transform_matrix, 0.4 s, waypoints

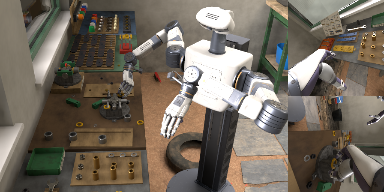R 184 -520 81, 60 -22 -77, 34 94 0, 31, tips 15 15 125, 15 78 125, 6 43 74, -10 40 66, -22 39 60. L 476 73 302, 0 0 -100, -100 0 0, 96, tips 15 12 123, 21 -106 124, 4 -106 125, -13 -107 122, -28 -104 102. Base. Camera 1330 675 1085, -64 -56 -52, -67 75 1
right matrix: -0.720 0.344 0.603 0.184 0.264 0.939 -0.221 -0.520 -0.642 0.000 -0.767 0.081; gripper: 0.031; thumb: 0.015 0.015 0.125; index: 0.015 0.078 0.125; middle: 0.006 0.043 0.074; ring: -0.010 0.040 0.066; little: -0.022 0.039 0.060
left matrix: 0.000 -1.000 -0.001 0.476 -1.000 0.000 -0.001 0.073 0.001 0.001 -1.000 0.302; gripper: 0.096; thumb: 0.015 0.012 0.123; index: 0.021 -0.106 0.124; middle: 0.004 -0.106 0.125; ring: -0.013 -0.107 0.122; little: -0.028 -0.104 0.102
base: 0.000 0.000 0.000

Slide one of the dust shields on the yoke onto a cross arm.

right matrix: -0.720 0.345 0.602 0.183 0.264 0.939 -0.221 -0.520 -0.642 0.000 -0.767 0.082; gripper: 0.020; thumb: 0.015 0.023 0.125; index: 0.015 0.071 0.125; little: -0.021 0.039 0.060
left matrix: 0.001 -1.000 -0.001 0.476 -1.000 -0.001 -0.001 0.073 0.001 0.001 -1.000 0.302
